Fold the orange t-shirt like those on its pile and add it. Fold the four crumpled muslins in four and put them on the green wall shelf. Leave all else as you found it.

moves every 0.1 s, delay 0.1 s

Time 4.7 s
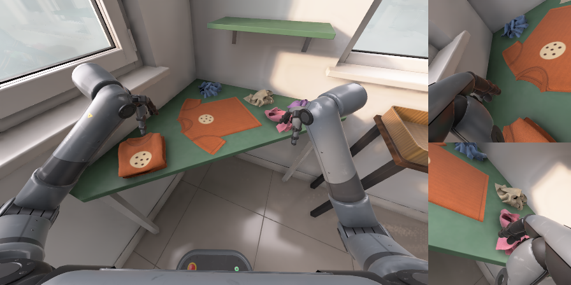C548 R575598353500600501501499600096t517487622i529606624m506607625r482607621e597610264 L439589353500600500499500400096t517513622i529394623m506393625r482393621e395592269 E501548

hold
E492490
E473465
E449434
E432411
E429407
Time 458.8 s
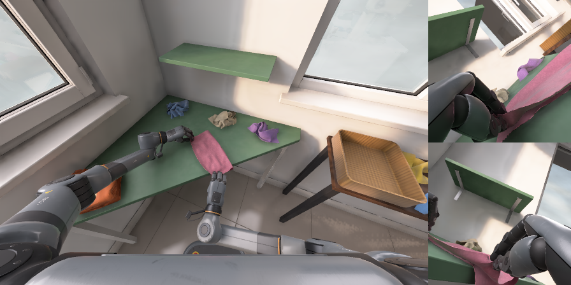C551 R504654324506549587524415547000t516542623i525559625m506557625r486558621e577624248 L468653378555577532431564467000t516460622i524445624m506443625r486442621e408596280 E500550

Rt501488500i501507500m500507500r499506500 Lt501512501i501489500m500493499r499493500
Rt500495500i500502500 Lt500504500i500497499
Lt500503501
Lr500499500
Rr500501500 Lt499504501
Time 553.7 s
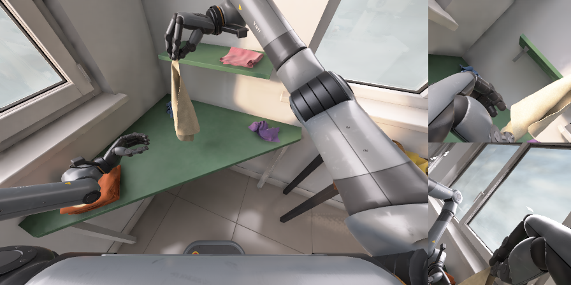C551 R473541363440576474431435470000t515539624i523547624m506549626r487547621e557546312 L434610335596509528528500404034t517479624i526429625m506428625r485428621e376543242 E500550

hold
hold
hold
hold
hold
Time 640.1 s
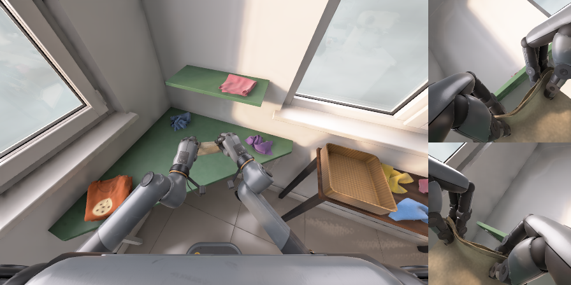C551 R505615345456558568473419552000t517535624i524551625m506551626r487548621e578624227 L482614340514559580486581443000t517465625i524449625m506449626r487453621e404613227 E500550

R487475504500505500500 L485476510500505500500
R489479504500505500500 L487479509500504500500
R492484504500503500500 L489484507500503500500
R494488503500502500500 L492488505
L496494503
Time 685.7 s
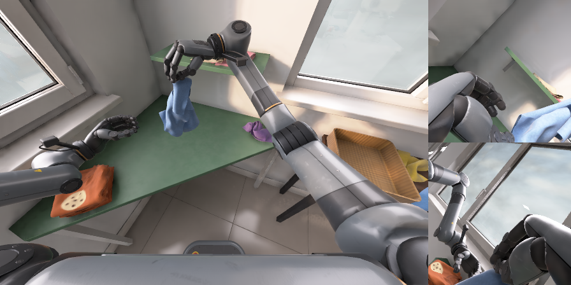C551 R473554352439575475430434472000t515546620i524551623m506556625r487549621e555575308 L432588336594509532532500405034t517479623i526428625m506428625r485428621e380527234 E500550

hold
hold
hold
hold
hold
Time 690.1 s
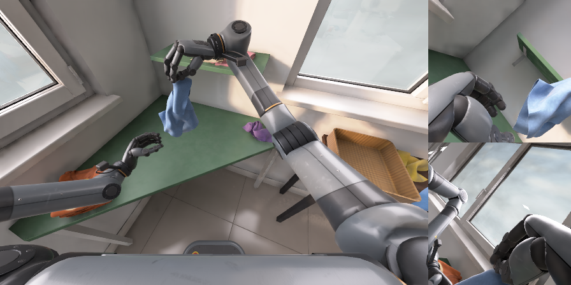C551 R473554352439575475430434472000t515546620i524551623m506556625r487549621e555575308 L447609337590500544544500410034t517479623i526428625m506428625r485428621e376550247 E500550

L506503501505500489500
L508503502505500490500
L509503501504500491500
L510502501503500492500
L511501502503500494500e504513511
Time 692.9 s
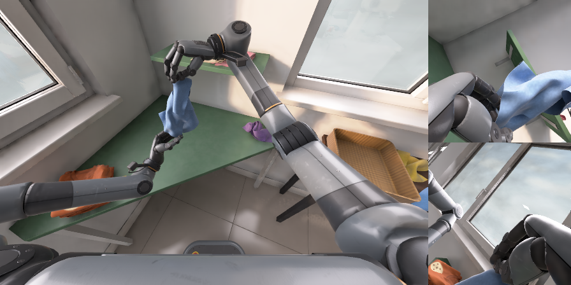C551 R473554352439575475430434472000t515546620i524551623m506556625r487549621e555575308 L466606344587474542543500410017t517472623i525436625m506439625r486438621e381569260 E500550

Lt500496500i500505500m500506500r500505500
Lt500496500i500505500m500506499r500505500
Lt500496500i500505500m500506499r500505500
Lt500496500i500505500m500504500r500506500
Lt500496500i500505500
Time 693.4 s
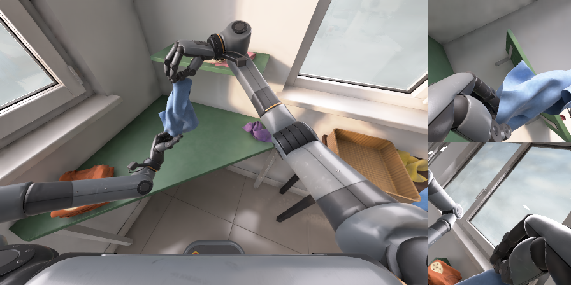C551 R473554352439575475430434472000t515546620i524551623m506556625r487549621e555575308 L466606344587474542543500410003t517466623i524443625m506448624r487445621e381569260 E500550

Lt500496500i500505500m500502500r500504500
Lt500496500i499506500m500504500r500505500
Lt500495500i499506499
Lt500494500
Lt500496499i500503499
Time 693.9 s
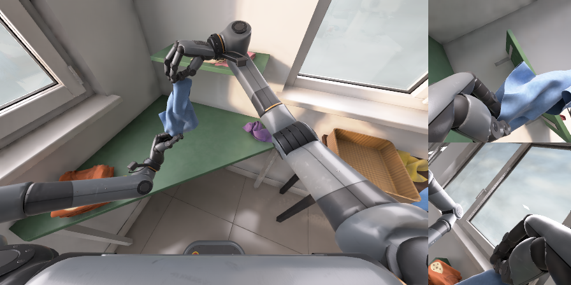C551 R473554352439575475430434472000t515546620i524551623m506556625r487549621e555575308 L466606344587474542543500410000t517464625i524448625m506451626r487452621e381569260 E500550

Lt501485495i499509497m500506497
Lt503475490i499515494m500509495
Lt504468485i498519491m500510494
hold
hold
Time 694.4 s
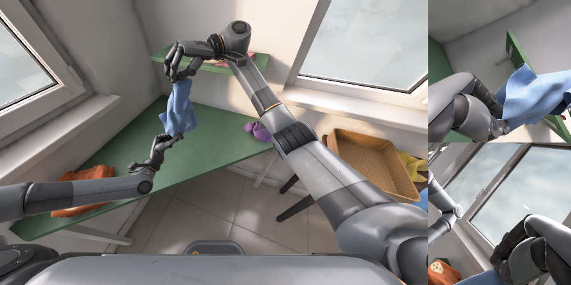C551 R473554352439575475430434472000t515546620i524551623m506556625r487549621e555575308 L466606344587474542543500410000t515461624i524451624m506452625r487452621e381569260 E500550

hold
hold
hold
Lt506471487
hold
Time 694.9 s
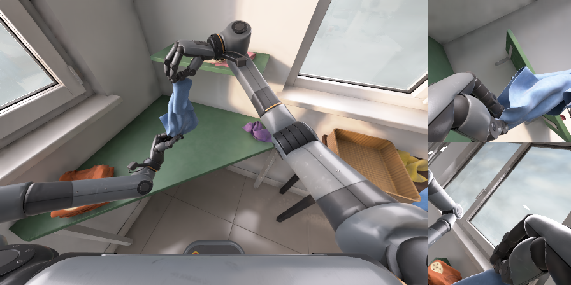C551 R473554352439575475430434472000t515546620i524551623m506556625r487549621e555575308 L466606344587474542543501410000t514460623i524452624m506452625r487452621e380569260 E500550

hold
hold
hold
hold
hold
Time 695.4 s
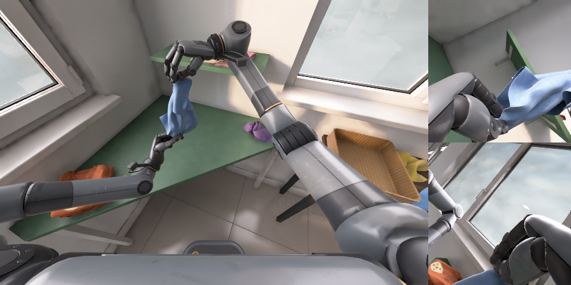C551 R473554352439575475430434472000t515546620i524551623m506556625r487549621e555575308 L466606344587474542543500410000t514460623i524452624m506452625r487452621e381569260 E500550

hold
hold
hold
hold
hold
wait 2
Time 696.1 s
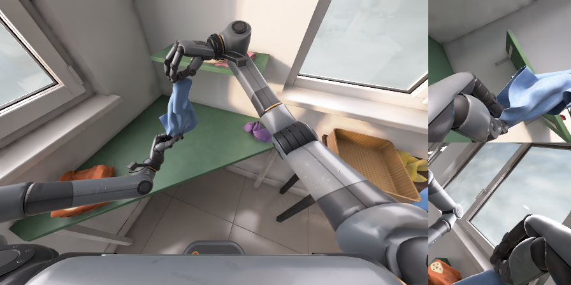C551 R473554352439575475430434472000t515546620i524551623m506556625r487549621e555575308 L466606344587474542543500410000t514460623i524452624m506452625r487452621e381569260 E500550

hold
hold
hold
R502500499500501500500 L498498499500501502500
R504501498500503499500 L495495499500503504500
R507501497500505499500 L492491498501505506500
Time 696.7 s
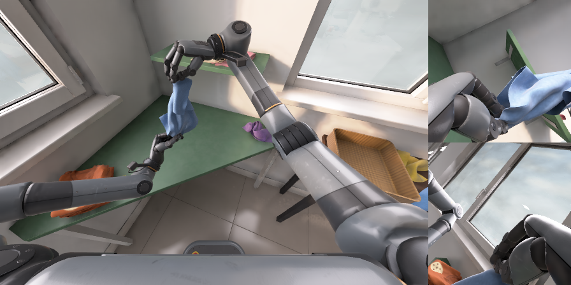C551 R473554352439575476430434473000t515546620i524551623m506556625r487549621e556576307 L465606343588475541542501409000t514460623i524452624m506452625r487452621e380566259 E500550

R509501495499506499500 L490488497502506508500
R512502495499507499500 L488486498502507510500
R512503495499508499500 L487485498502508511500
R512504494498509499500 L487484498502508512500
R512503494497509499500 L488483499503507512500
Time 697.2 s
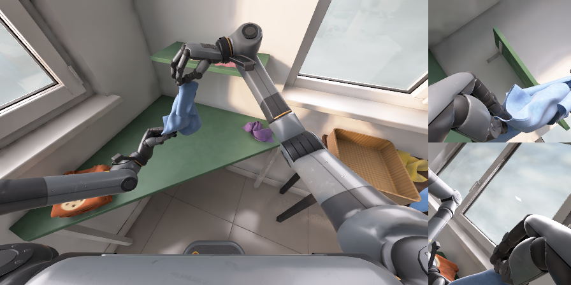C551 R479556350438577483425436483000t515546620i524551623m506556625r487549621e565584304 L460600342595490528529510405000t514460623i524452624m506451625r487452621e377553253 E500550

R512504495497508499500 L489483499503507512500
R511504496498507499500 L491484499503507512500
R511505497498507498500 L492484500503506512500
R510505497497507499500 L493484500503506511500
R509505497497508499500 L495484500503506511500
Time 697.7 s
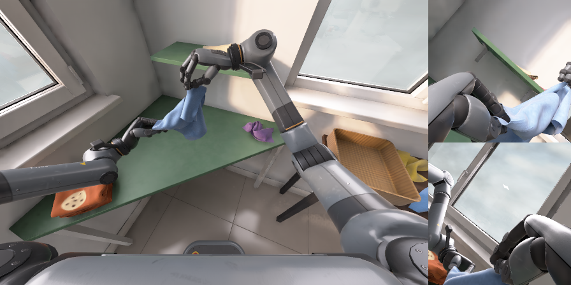C551 R485558348438578489422437498000t515546620i524551623m506556625r487549621e573589299 L455592341598512516514520403000t513460623i524452624m506451625r487452621e377542246 E500550

R509506497498507499500 L497484500504505511500
R508506498498507499500 L498484500504505510500
R508506499497507499500 L499484500504505510500
R508506500497507499500 L500484501504505510500
R507507500496506500500 L501484502505505510500
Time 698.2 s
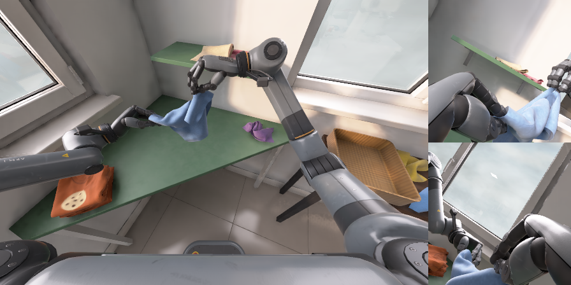C551 R489561348438578494422439512000t514546620i524551623m506556625r487549621e580593295 L453584341595530508499528404000t513459623i524452624m506450625r487452621e378535242 E500550

R507507500496506500500 L501484503506505510500
R507508500495506500500 L501484503506505510500
R507508500495506500500 L502484503507505510500
R507509500494505500500 L502485503507504510500
R506509500494505500500 L503485503508504509500
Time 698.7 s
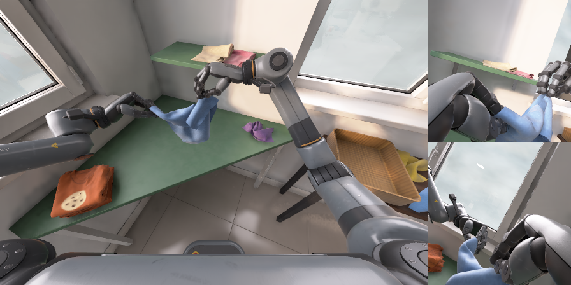C551 R493566348438578495424441526000t514546620i524551623m506556625r487549621e584596290 L454576342588547504484537408000t513459623i524452624m506450625r487452621e378533241 E500550

R506510500493505500500 L504484504509505509500
R506510500493505500500 L504484505509506510500
R506510500493505500500 L505485505509505510500
R505511501493504501500 L506485505510505509500
R505512501492504501500 L507485506510505509500
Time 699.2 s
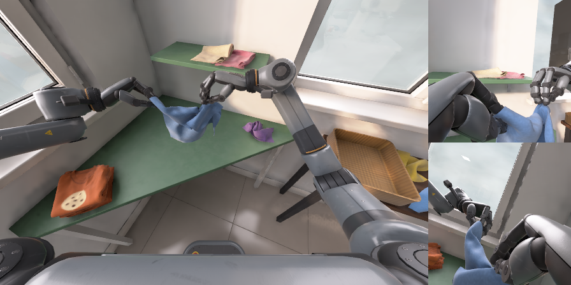C551 R496571348437577490427445541000t514546620i524551623m506556625r487549621e588599286 L456568344578562505469547417000t513459623i524452624m506450625r487452621e378533243 E500550

R505512500491504501500 L508485506511505509500
R504511500492504501500 L508486506511505509500
R504511501493503501500 L508486506510505508500
R503510501493503501500 L508488505509504507500
R502508500494502501500 L507492504507503505500
